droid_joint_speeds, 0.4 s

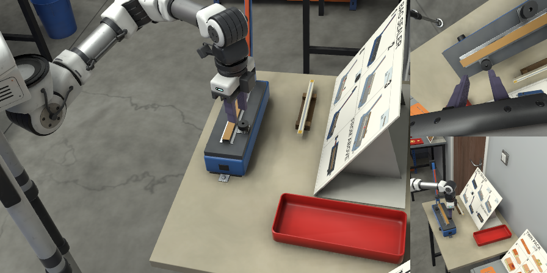R joints -24 103 75 106 73 101 156, 633 -235 147, 0 0 -100, 88 48 0, 37. Torso joints 566. Base. Camera 224 -1037 941, 27 67 -69, 86 -48 -14

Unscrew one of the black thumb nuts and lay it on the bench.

[-0.04, 0.00, 0.05, -0.06, 0.03, -0.04, 0.30, 0.66, 0.000, 0.000, 0.000, 0.000]
